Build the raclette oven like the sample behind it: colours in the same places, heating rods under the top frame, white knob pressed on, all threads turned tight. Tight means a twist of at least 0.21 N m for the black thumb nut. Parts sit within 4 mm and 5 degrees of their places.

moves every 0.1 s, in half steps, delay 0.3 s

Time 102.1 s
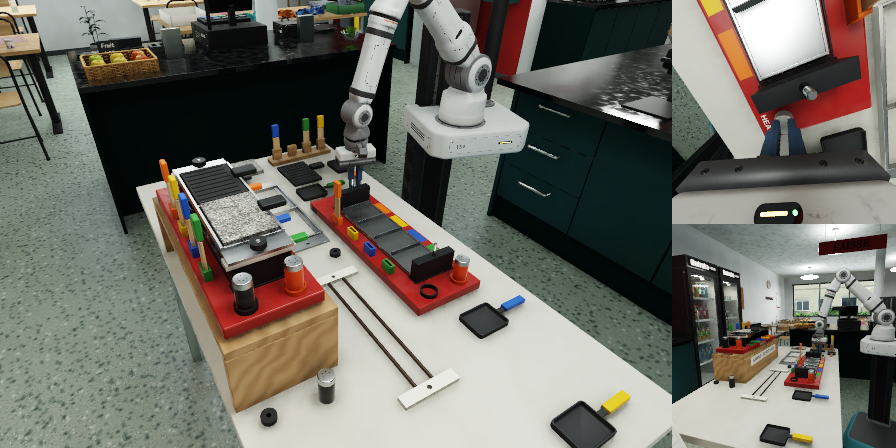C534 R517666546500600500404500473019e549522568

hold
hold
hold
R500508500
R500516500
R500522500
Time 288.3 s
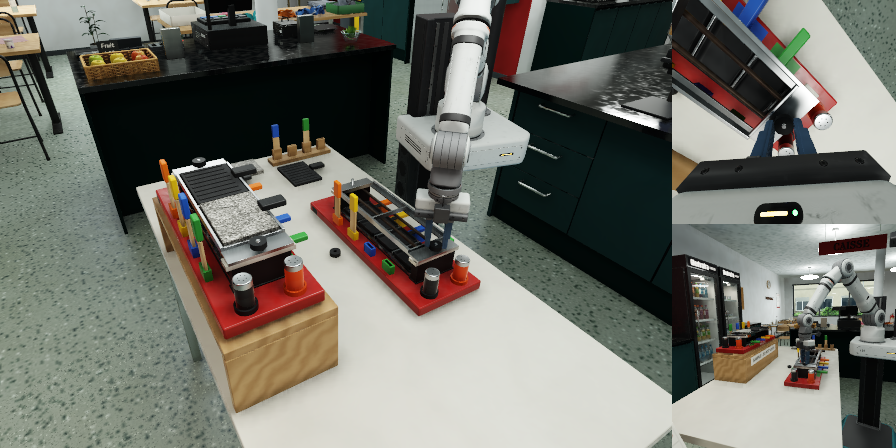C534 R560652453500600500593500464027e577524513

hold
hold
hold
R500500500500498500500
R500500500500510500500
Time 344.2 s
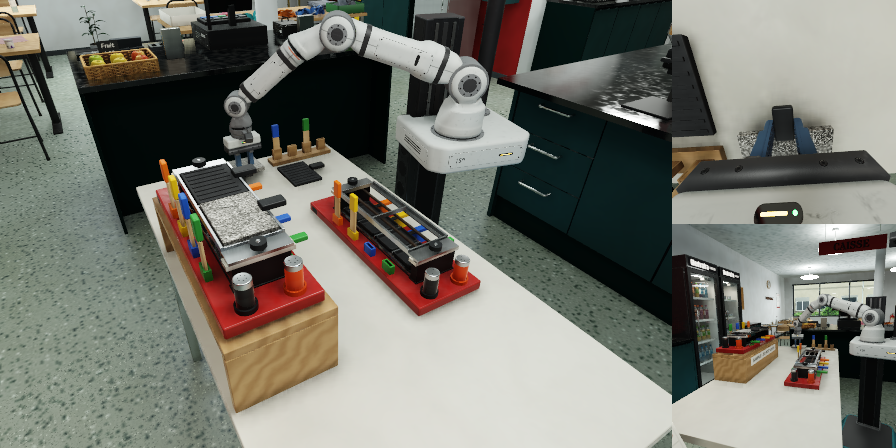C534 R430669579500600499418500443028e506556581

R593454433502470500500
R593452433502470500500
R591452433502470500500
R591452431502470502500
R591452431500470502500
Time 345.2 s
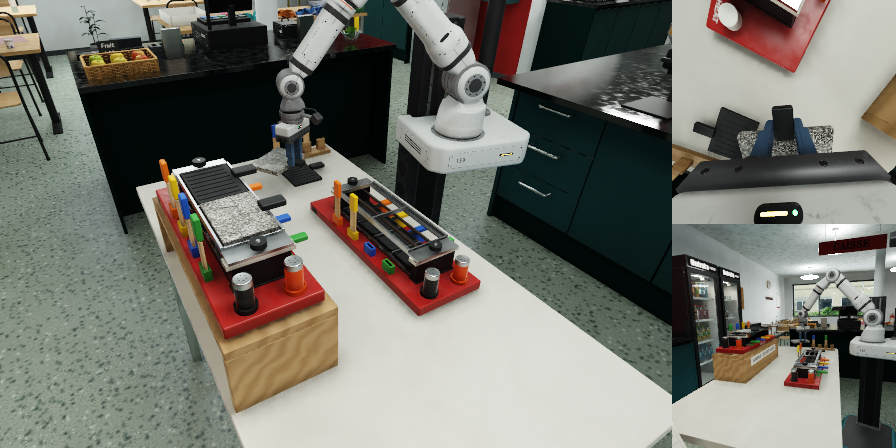C534 R477645545501600499458500409028e536517563

R591454431500470500500
R593460431500468502500
R595468429500468502500
R595480429500468502500
R595490427500468500500
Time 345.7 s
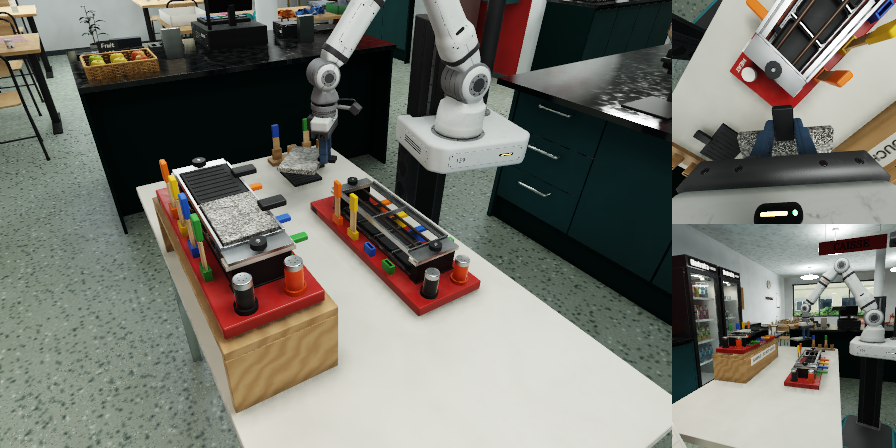C534 R500635528501600500484500401028e555507558

R597494427500468500500
R599494427500468502500
R599492427500468502500
R596494425500468502500
R596496425498468500500
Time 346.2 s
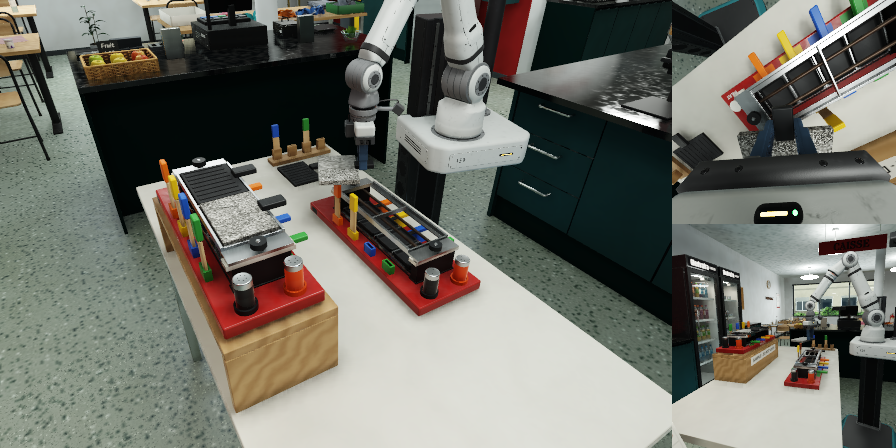C534 R525632510501600500512500401028e568503552

R597502427498468500500
R593520431498470500500
R587542434500472502500
R571558444500478502500
R554562457498484502500
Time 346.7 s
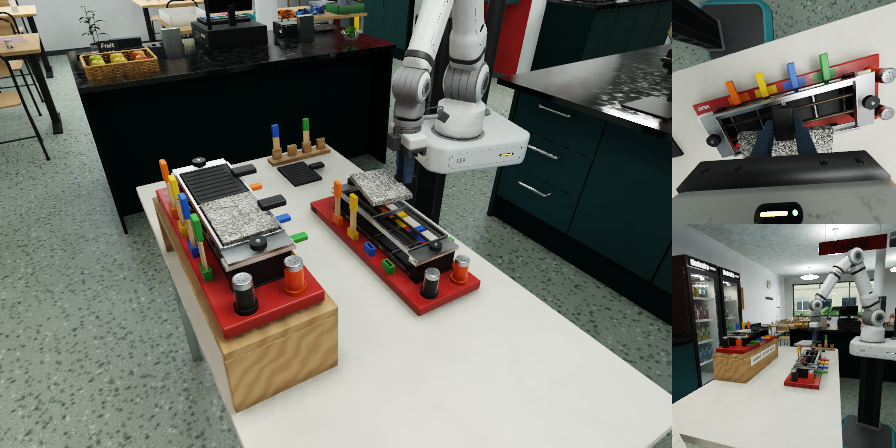C534 R550633492501600500540500408028e578503544

R529540477498492500500
R510514492
R498498498498500502500
R498496500
hold
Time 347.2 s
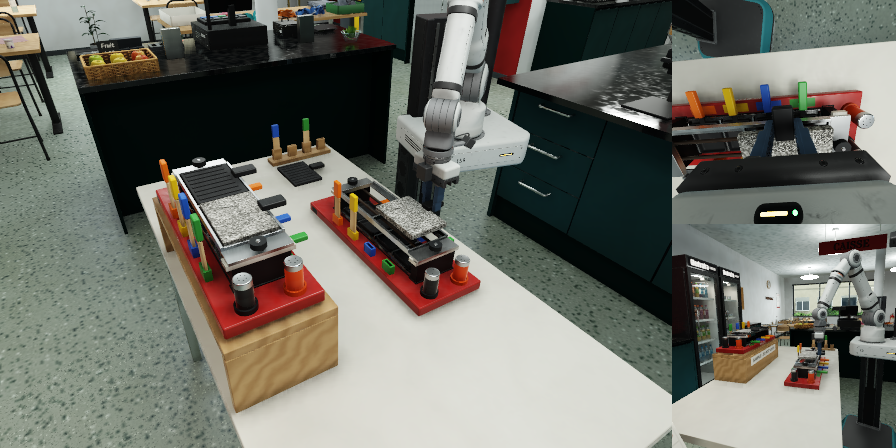C534 R562645484502600501551500414028e579509532

hold
hold
R500496500498500504500
hold
hold
hold
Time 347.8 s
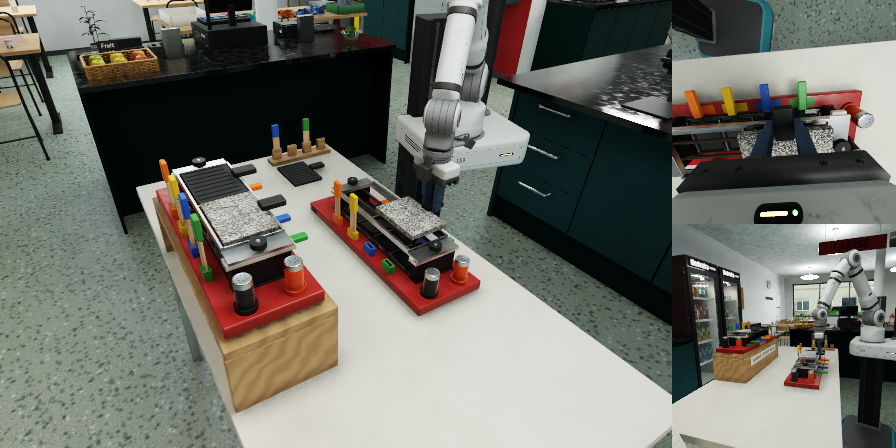C534 R562645484501600501551500414028e579509532

R498508500502500496500
R498516498506500490500
R496516498506500492500
R496506498
R498502500498500504500
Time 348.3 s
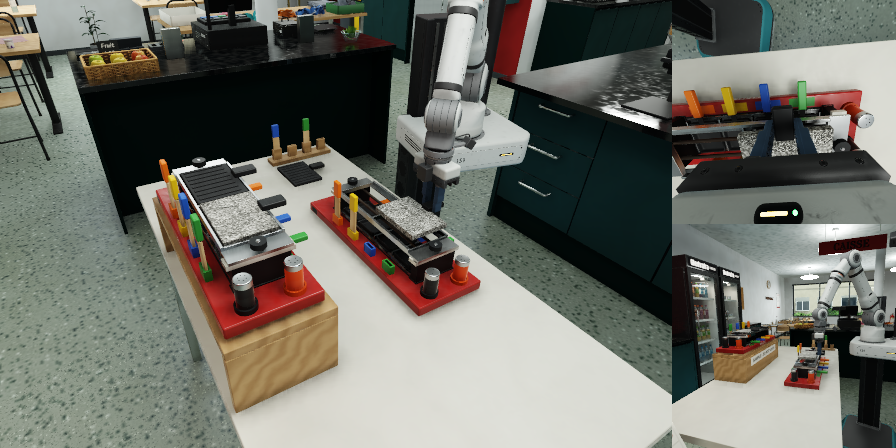C534 R562646484503600502552500414028e577511529

R498504498496500506500
R498508498496500506500
R500510500494500506500
R500516500494500508500
R500520500496500506500
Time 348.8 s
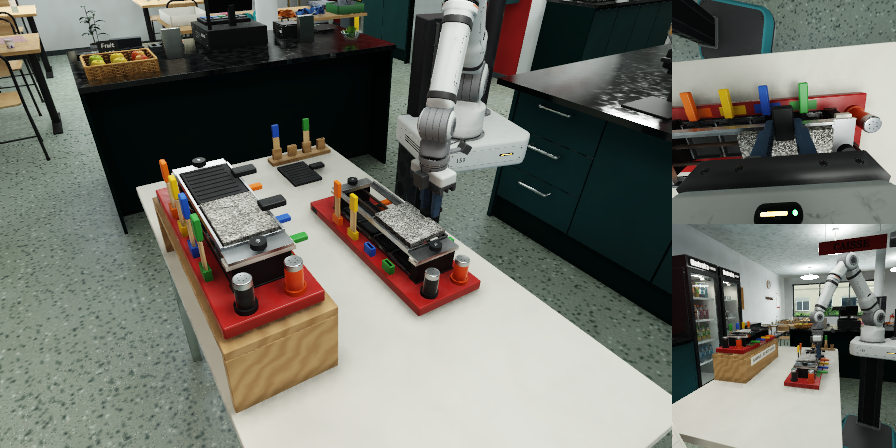C534 R561649483505600503552500414028e577512528

hold
hold
R502508502500500500500
R504496504
R502494506
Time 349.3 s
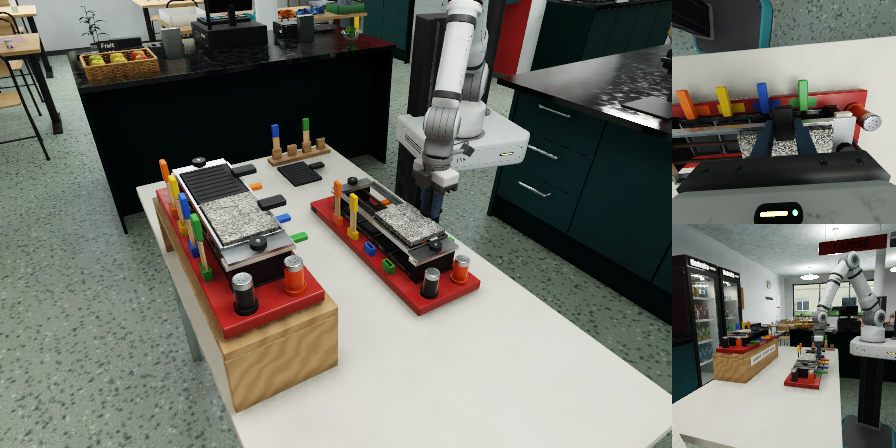C534 R561649483500600500551500414028e578511528

R498494504
R494494500
R494494498
R496496496
R498496496
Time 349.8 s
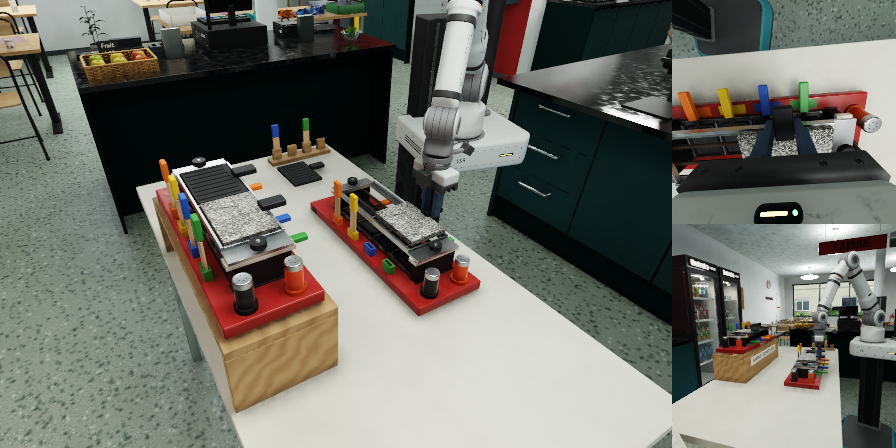C534 R561649484501600501551500414028e578511529

R500496494
R504496496
R506496500
R506496504
R502496506
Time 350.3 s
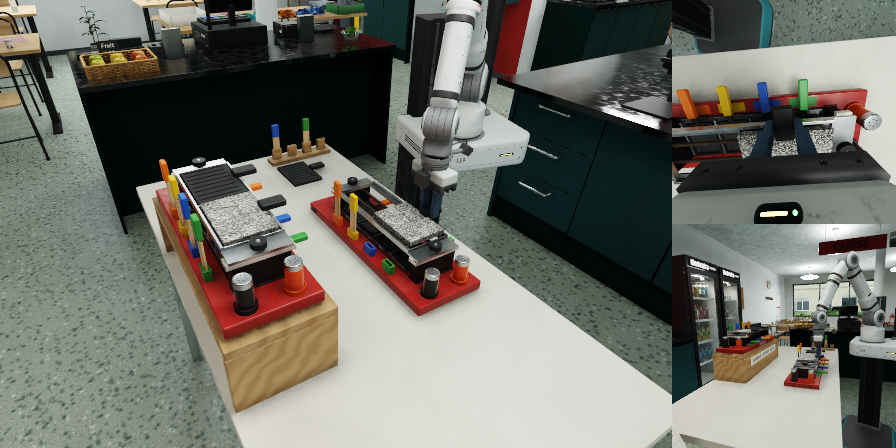C534 R561649483501600501551500414028e578511528

hold
R496496502
R496496498
R496496498
hold
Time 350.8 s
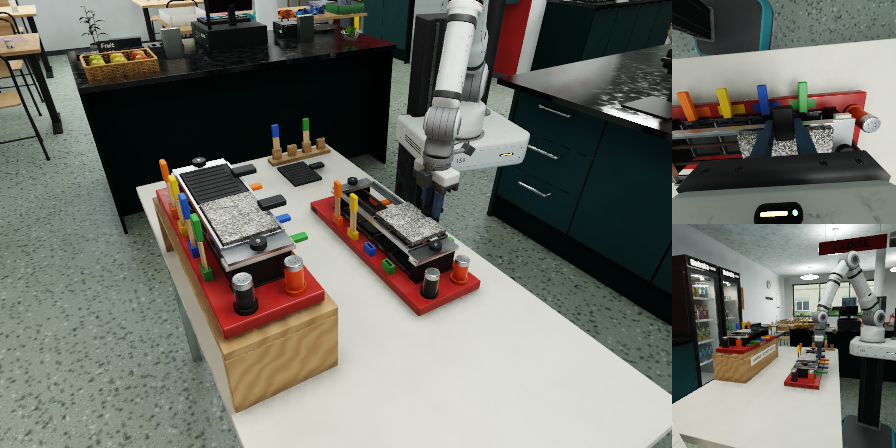C534 R562649483501600501551500414028e578511529

hold
hold
R500500502
R500504500
R500508500
R500512500
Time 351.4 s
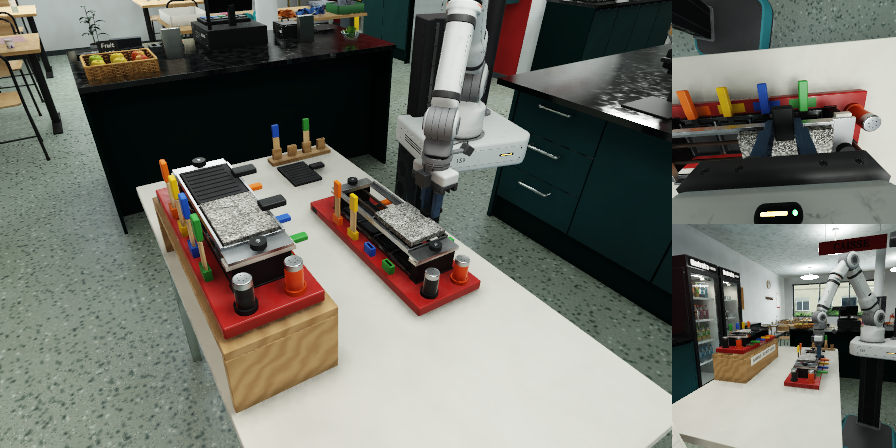C534 R561649483501600501551500414028e578511528

R500496500
hold
hold
hold
hold
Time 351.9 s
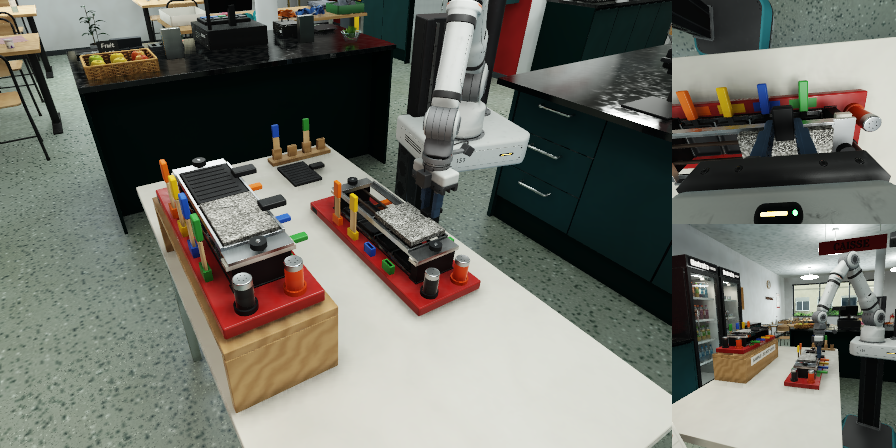C534 R561649483501600501551500414028e578511529

hold
R498498500
R498500500
R498502500
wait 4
R500502502
hold
R502502498
R500502498
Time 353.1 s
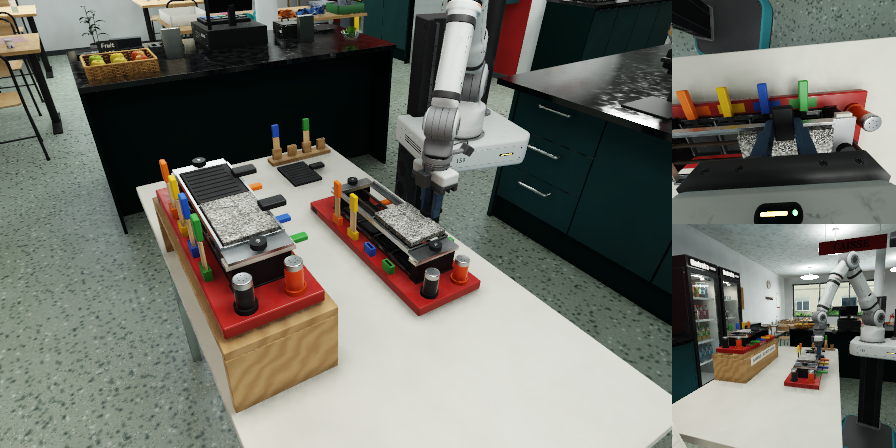C534 R561649483500600500551500414028e578511528

hold
R498502498
R496502498
hold
R496502500
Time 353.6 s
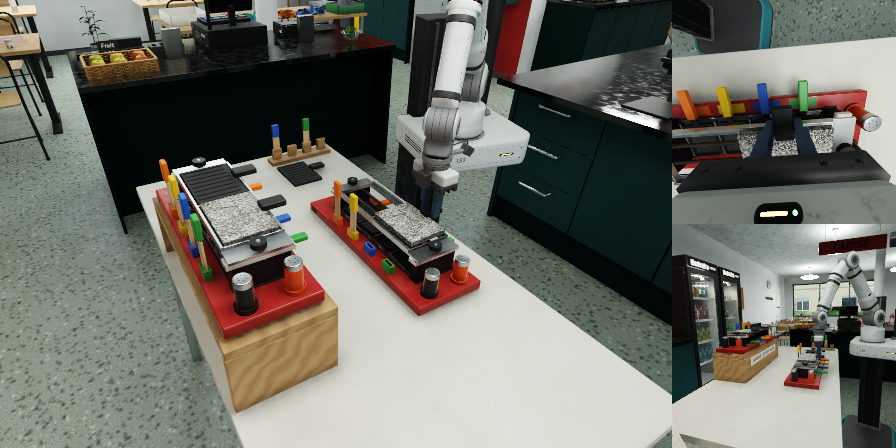C534 R561649483501600501551500414028e578511528

R496502502
R498502504
R500500504
R502502506
hold
R504502502
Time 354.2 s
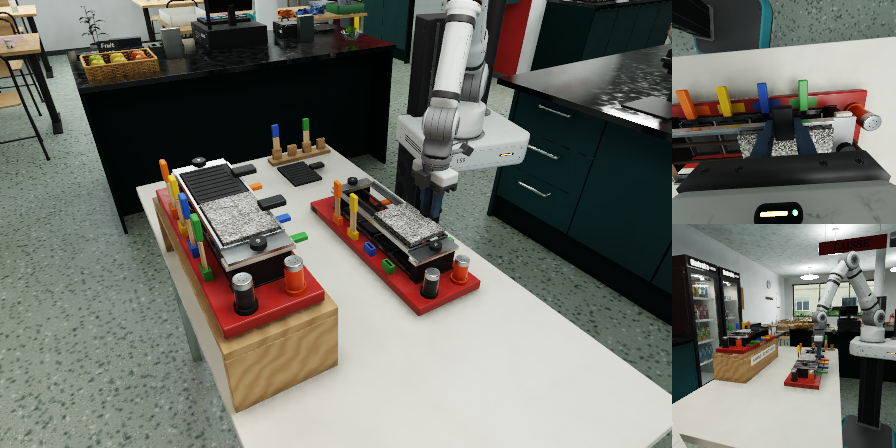C534 R561649483501600500552500414028e578511529

R506502500
R506502498
R506502496
R504502494
R500502494
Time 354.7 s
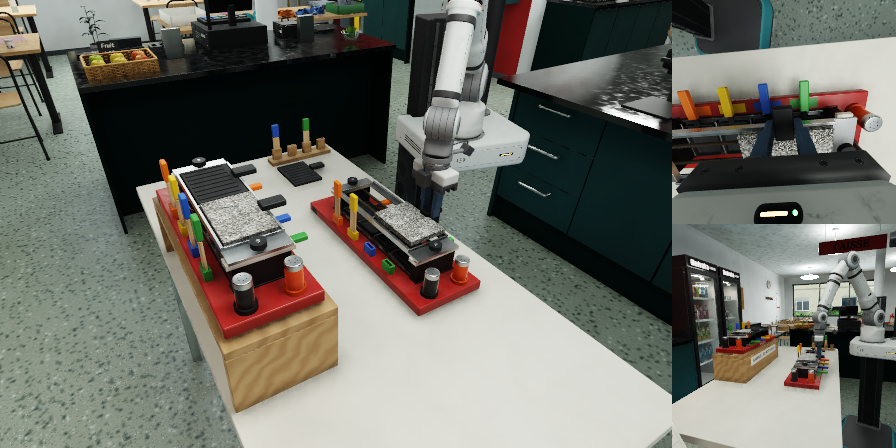C534 R562649484500600500551500414028e578511529

R498502492
R496502492
R494502494
R494502494
R494500496
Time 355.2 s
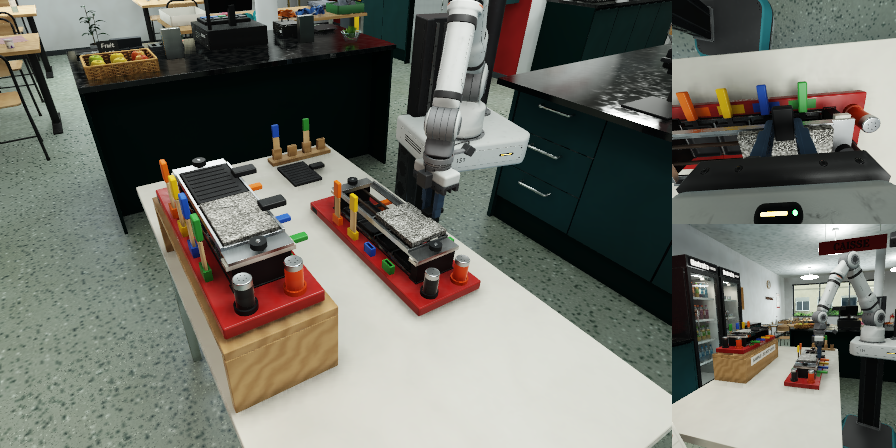C534 R562649483501600501551500414028e578511528

R494500498
R496500500
R500498500498500502500
R502500500
R500502500
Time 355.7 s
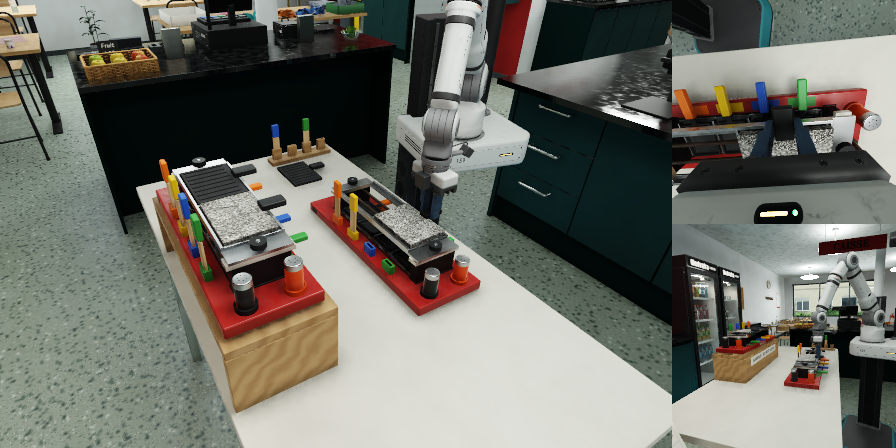C534 R561650482501600501551500414028e577512528

R500502500500500502500
R500502500
R500502500
R500504500500500502500
R500504500500502502500
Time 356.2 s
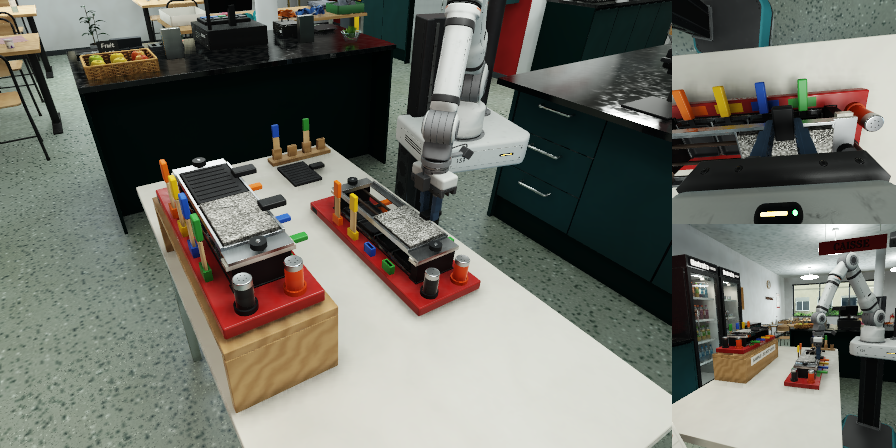C534 R561651482501600501551500414028e577513527

R500504502500500502500
R498502502500500504500
R498502500498500504500
R498504500498500506500
hold
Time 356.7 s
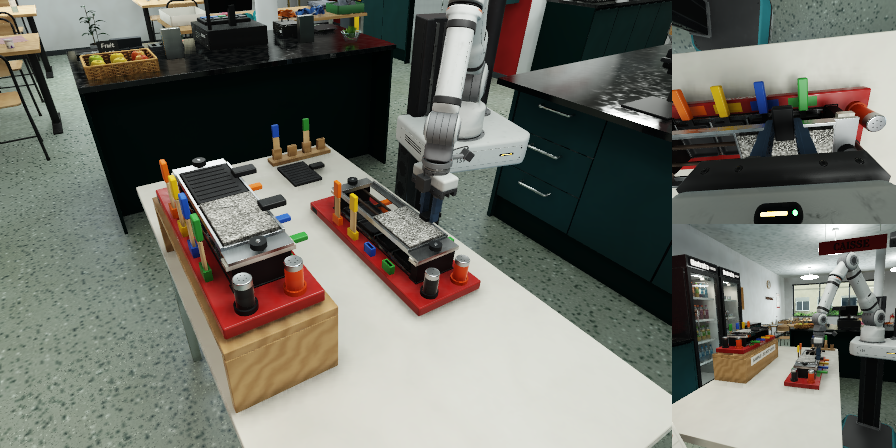C534 R561652482498600500551500414028e578513526

R498502500
R500498500498500502500
hold
hold
hold
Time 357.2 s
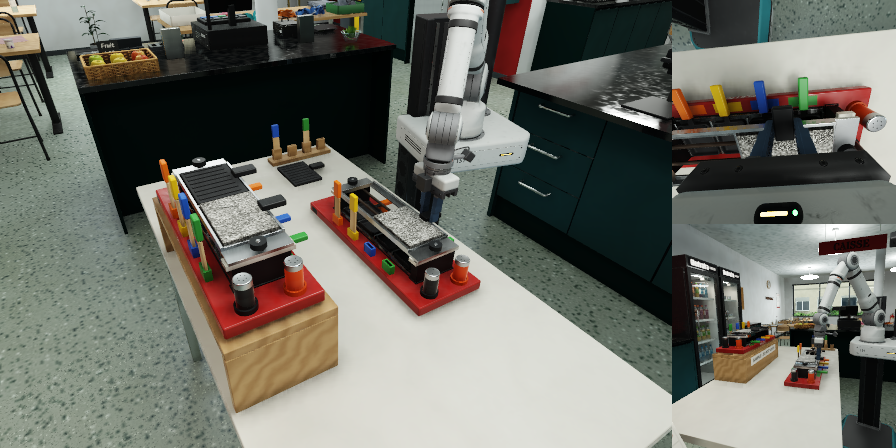C534 R561652482497600499551501414028e578512527

hold
hold
R500498500502500498500
R500500500504500494500
R500500500504500494500
hold
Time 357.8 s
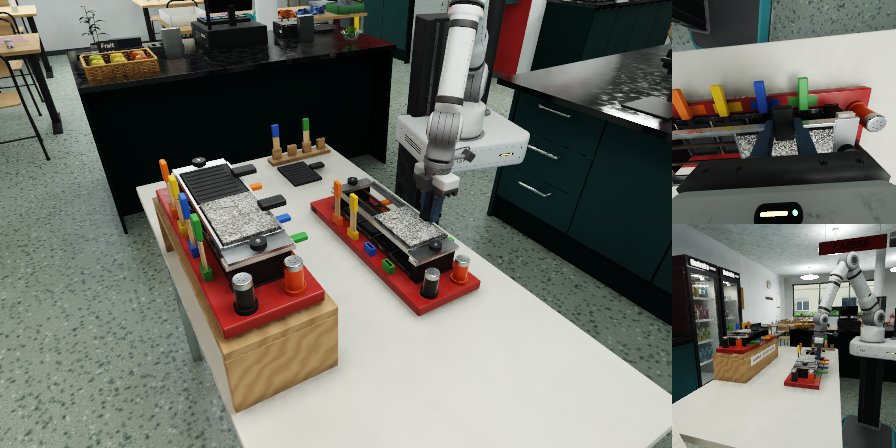C534 R561652482496600498551501414028e578512527

hold
R500496500498500502500
hold
hold
hold
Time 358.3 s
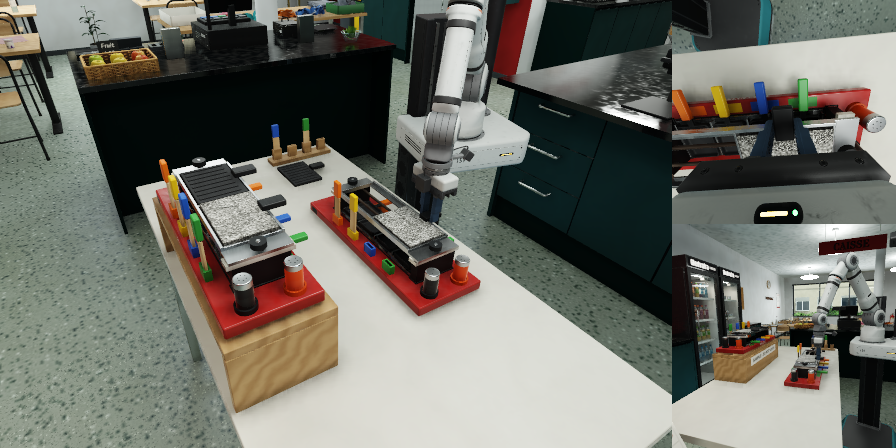C534 R561652482499600500551500414028e578513526

hold
R498500500500500500511
hold
R500500500
hold
hold
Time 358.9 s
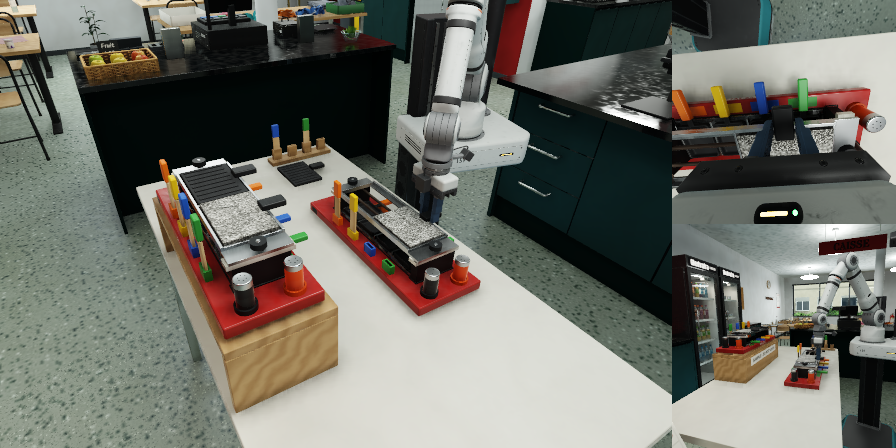C534 R561652482499600500551500414039e577513526

hold
R500488500502500496500
R500472502502500496510
R496436508
R489412521
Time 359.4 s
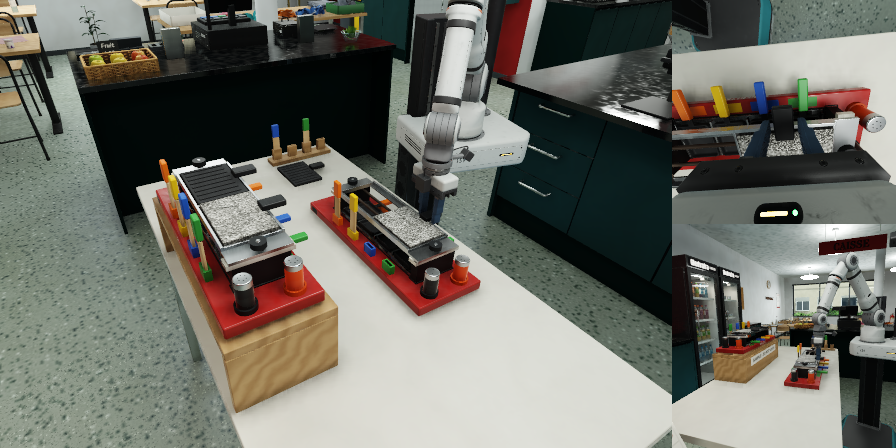C534 R561651482500600500551500414039e577512527

R468432552
R448478583
R437512599
R437520601
R437522603
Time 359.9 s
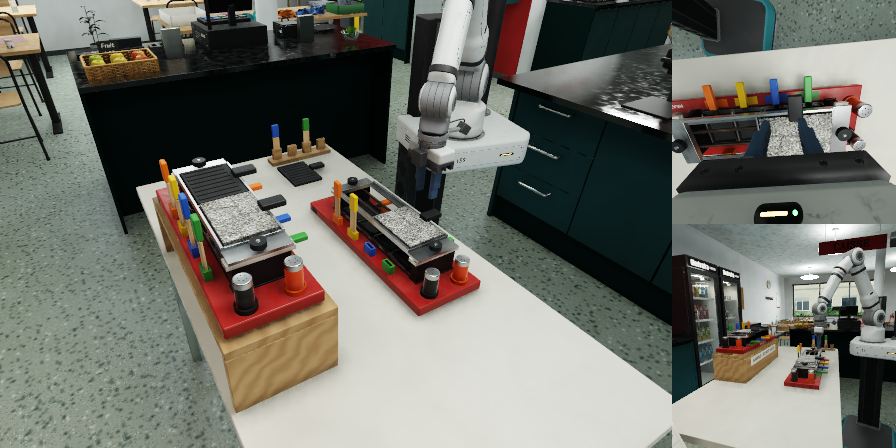C534 R555637492501600500551500414047e579504542

R435522601502502500500
R435524601
R437524603500502502500
R437522603
R435522603
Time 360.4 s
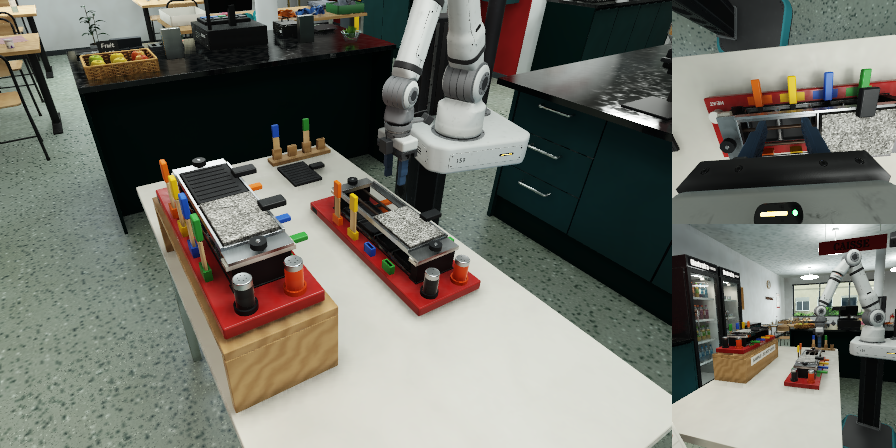C534 R539643517502600501550500414049e569503551

R435524601
R435524601
R435524603
R435524603
R435526603502502502500
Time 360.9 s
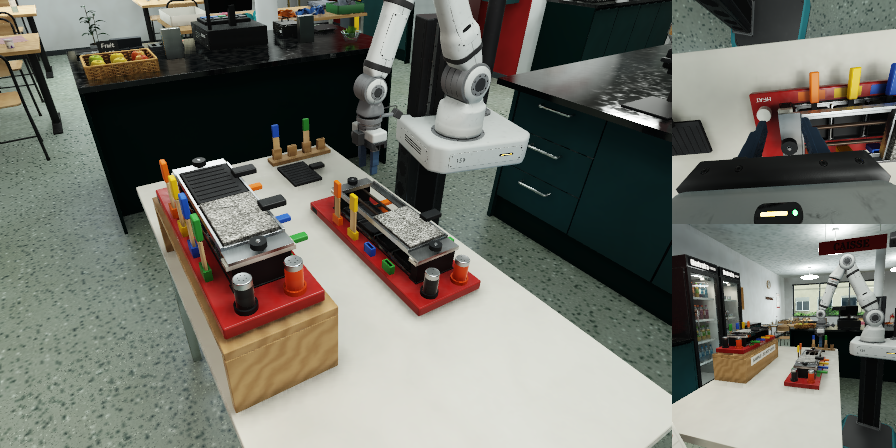C534 R523648543501600500550499413049e557505561

R435526601
R435526601
R435526603
R435526603
R435526601
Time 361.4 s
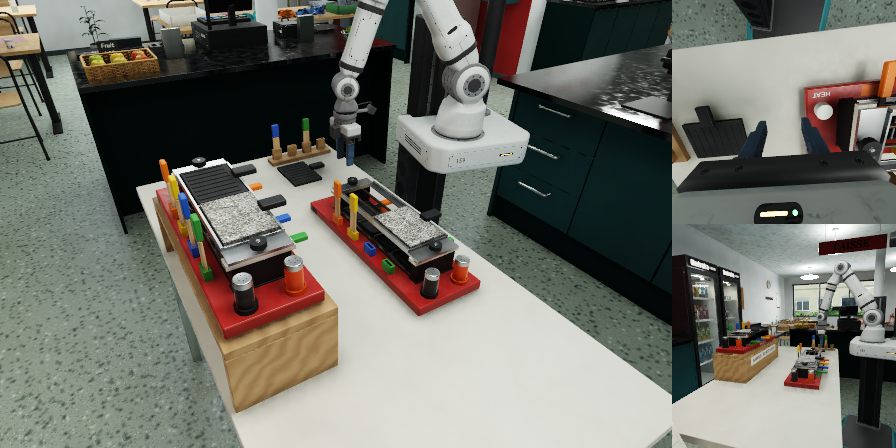C534 R506654569501600500549500413049e543511574

R435526601
R437526599
R450520581
R465514556
R481506527
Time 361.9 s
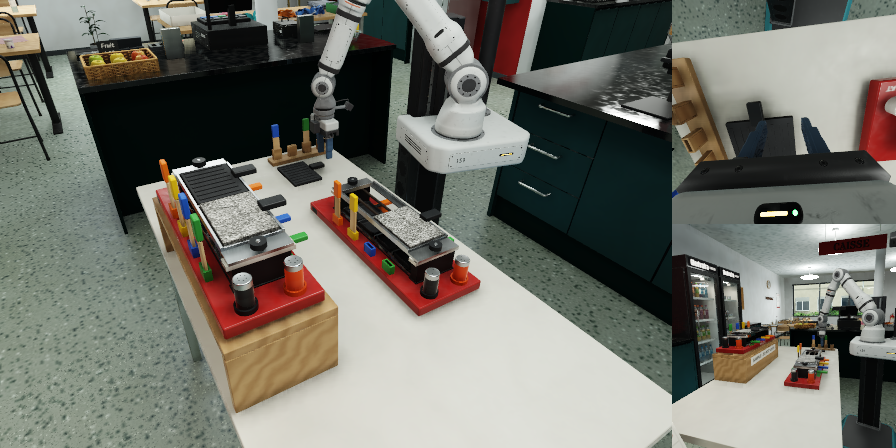C534 R490661594501600500549500413049e532519590

R492502508500502500500
hold
hold
hold
hold
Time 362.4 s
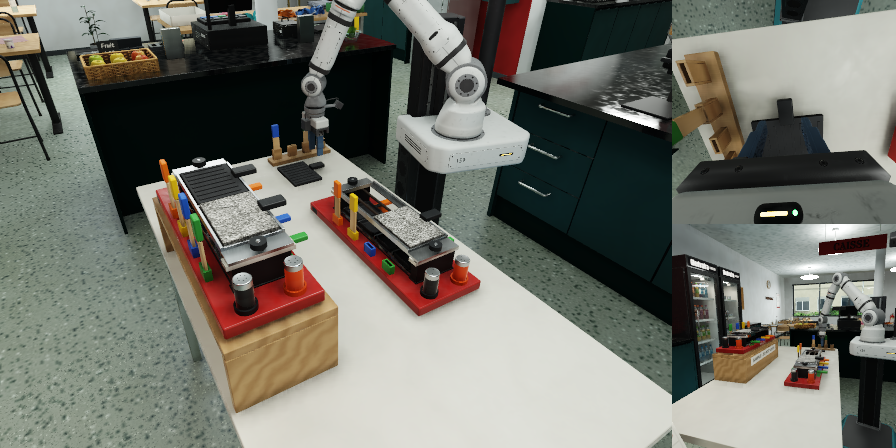C534 R485663602501600500548500413049e529523594

hold
R498536494500496500500
R496568490500494502500
R496570492
R498542498
R500522500
R500516500
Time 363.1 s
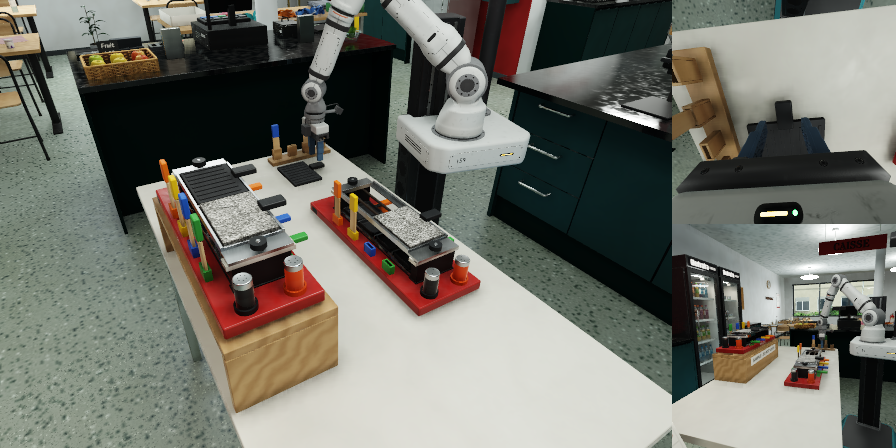C534 R484671601500600500551500414049e523529595

hold
hold
hold
R500500500500500500460
R498500500500500500460
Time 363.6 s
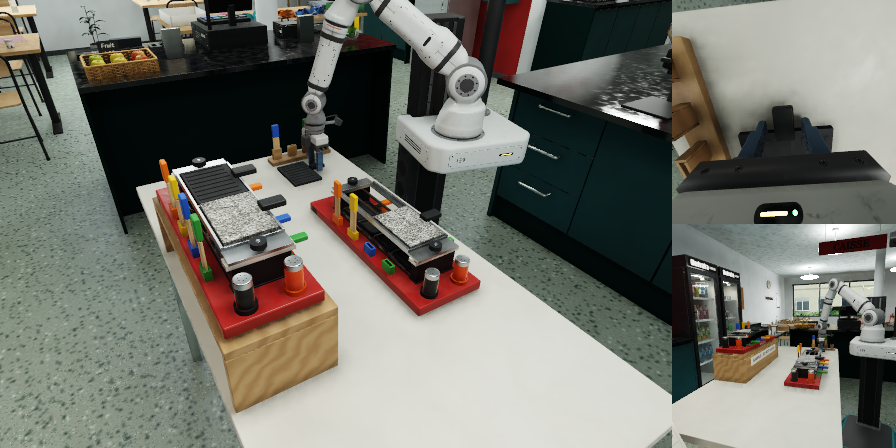C534 R484677601500600500551500414049e521532595

R500500500500500500460
R500500500500500500460
hold
hold
hold
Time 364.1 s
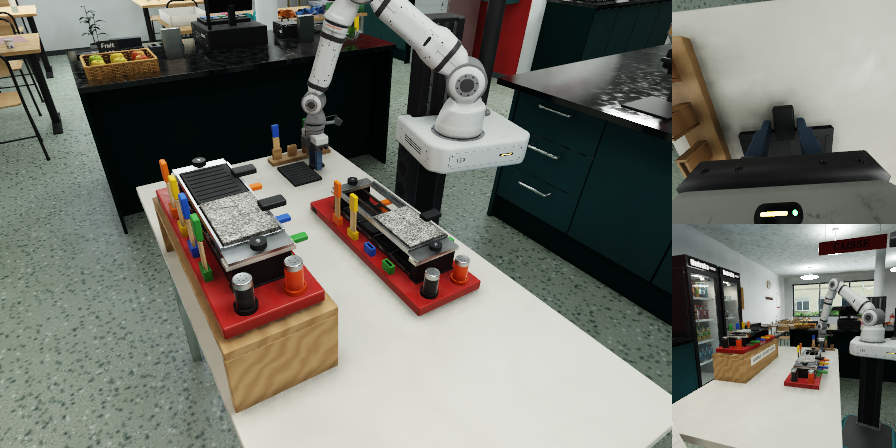C534 R484677601500600500551500414028e521532595

hold
R500488500
R504472496
R525448479500500500500
R552428457
R571426440
R579434434
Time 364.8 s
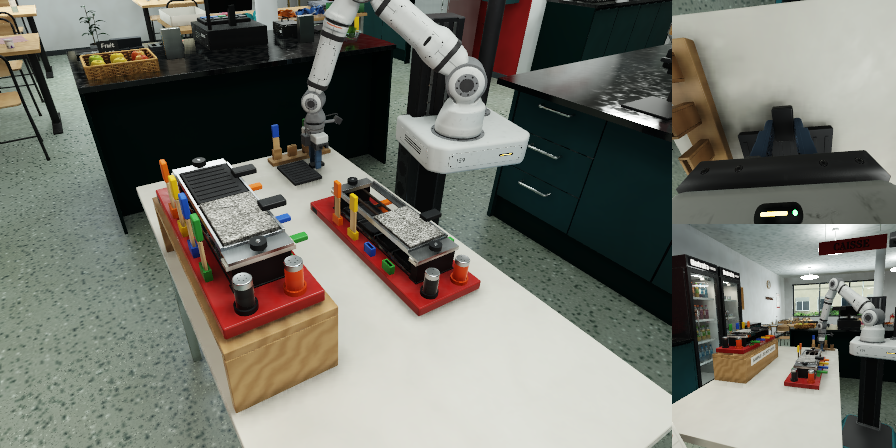C534 R485673600501600500551500414028e524528593

R579442428
R576442424
R574440420
R572442418
R570448412
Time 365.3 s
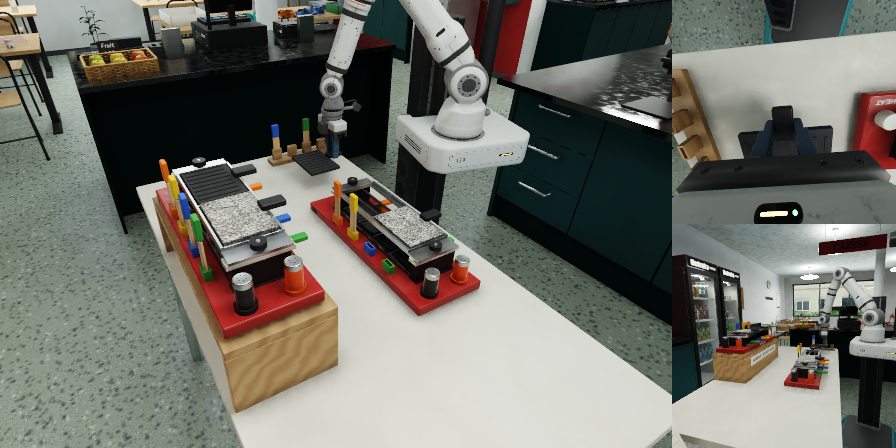C534 R503657585500600501551501414028e542511582

R568456409
R563468401
R561480395
R557490391
R553494389
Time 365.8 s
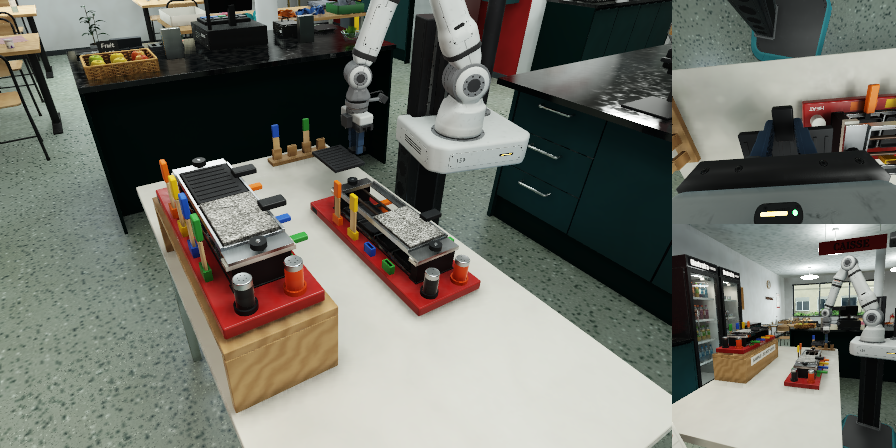C534 R522644563500600501551501414028e562501571

R548496385
R542496384
R538494382
R532496386
R520510421
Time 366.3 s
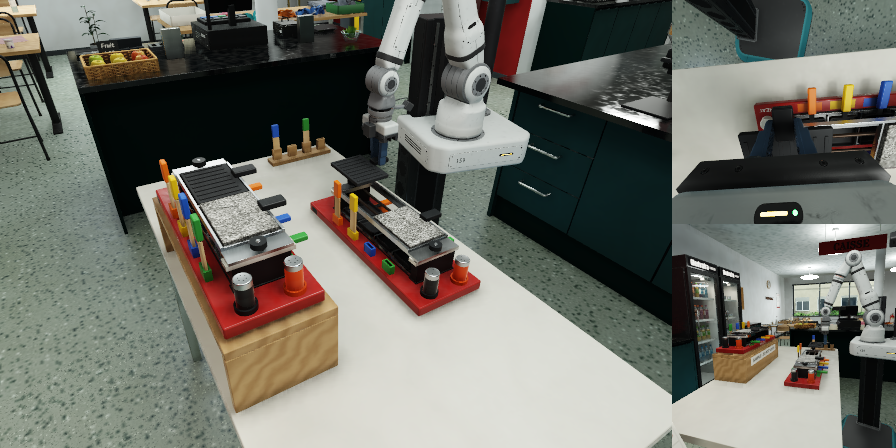C534 R535642536500600501551501414028e569501558

R508522460
R499518488
hold
hold
hold
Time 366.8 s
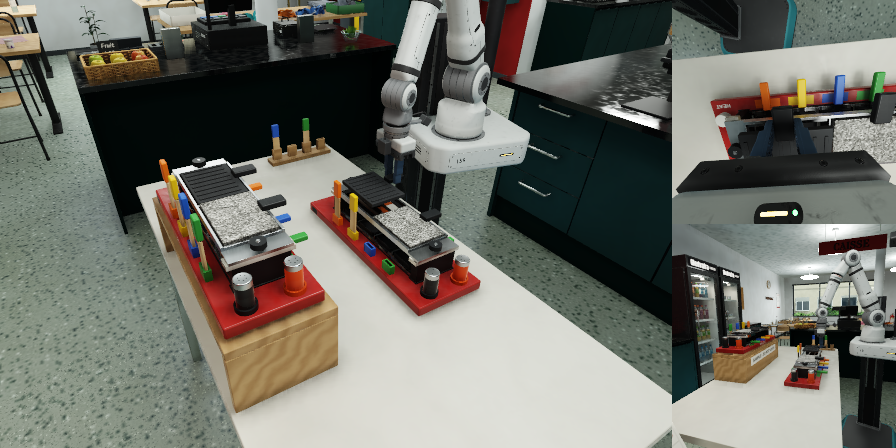C534 R541645516501600501551500414028e569504548

hold
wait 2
R504506502502498496500
R506516504506498490500
R502516502
R498508500
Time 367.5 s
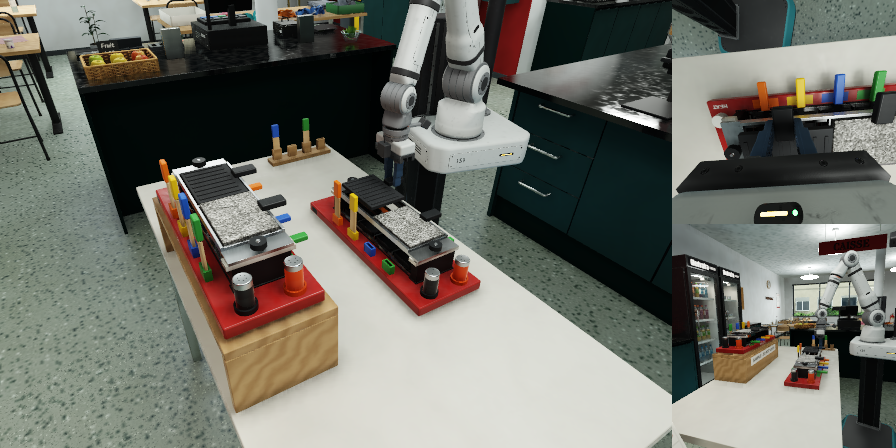C534 R541646516501600501551500414028e568505547

R498502500
R498504500498500504500
R496508498496500506500
R498512498494500508500
R500516500496500508500
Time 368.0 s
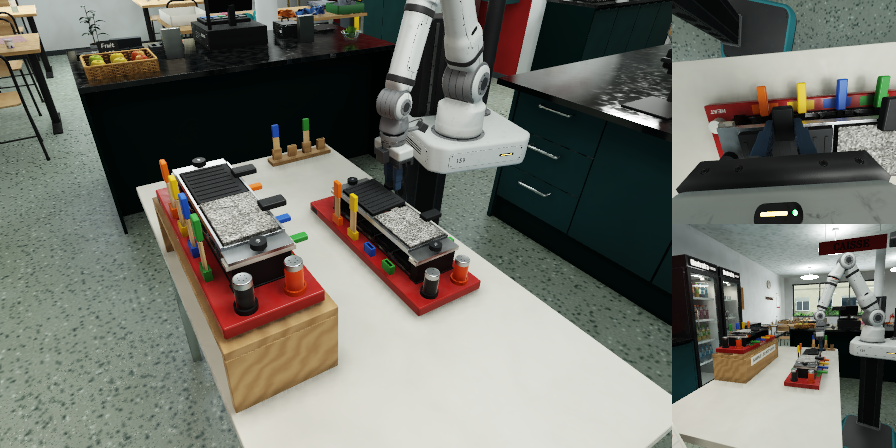C534 R542649517506600503551500414028e565507545

R502512500496500508500
hold
R502502502
hold
hold
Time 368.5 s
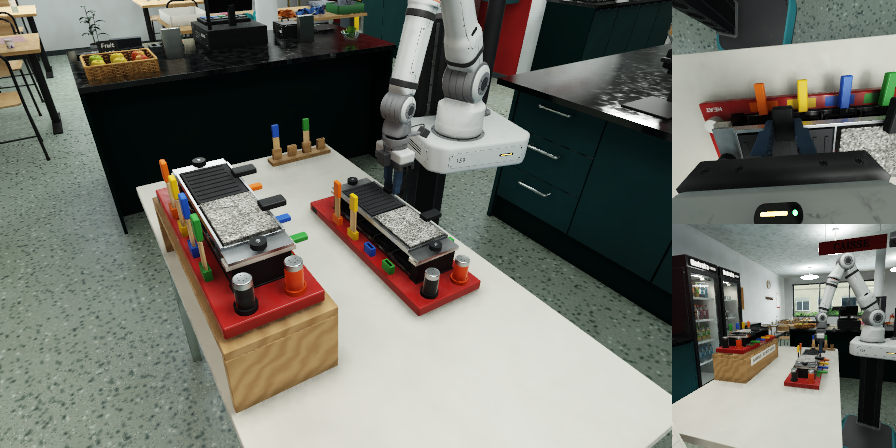C534 R542652516499600500551500414028e565507543

R500498500
hold
hold
hold
R500500500500500500511
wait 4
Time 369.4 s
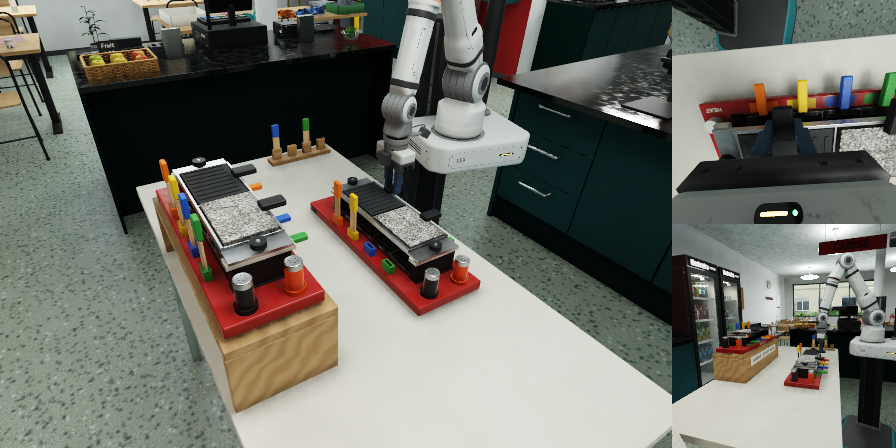C534 R542652516500600500551500414028e565507543

hold
R500488500
R498472502500500500495
R496436508
R489410521
R470424552
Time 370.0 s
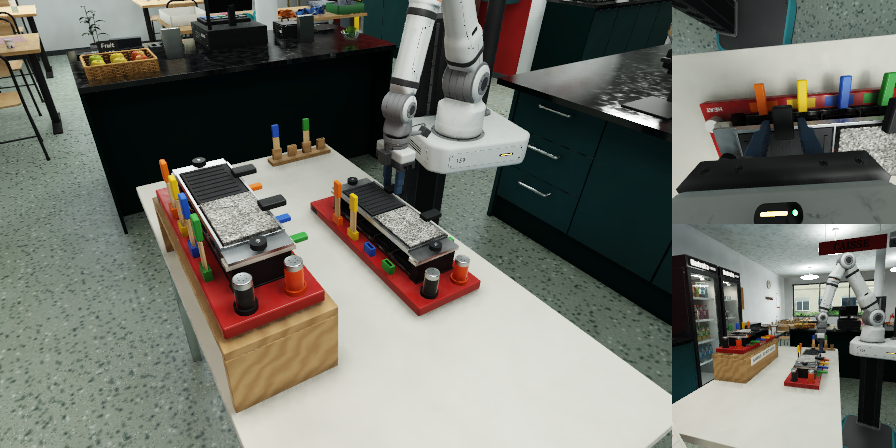C534 R542649516500600500551500414036e567506545

R452462582
R441492601
R439500605
R439502607
R437504607
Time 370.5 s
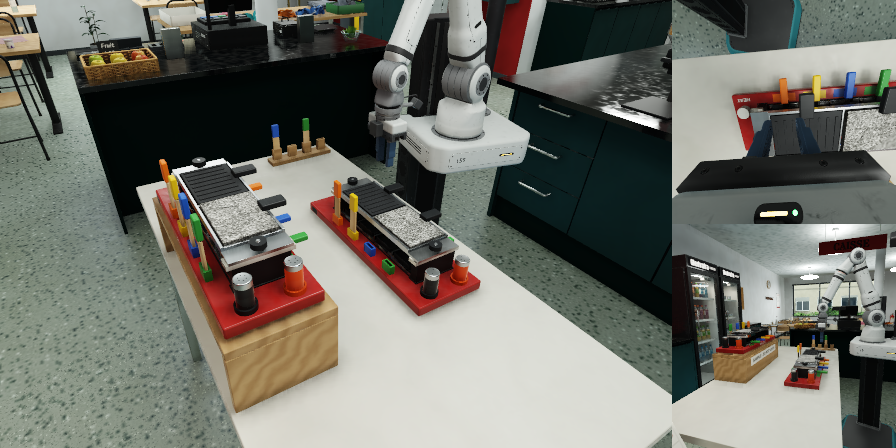C534 R533636531500600500551500414034e573499562

R435504607
R437504607
R437504607
R437504607
R437504607
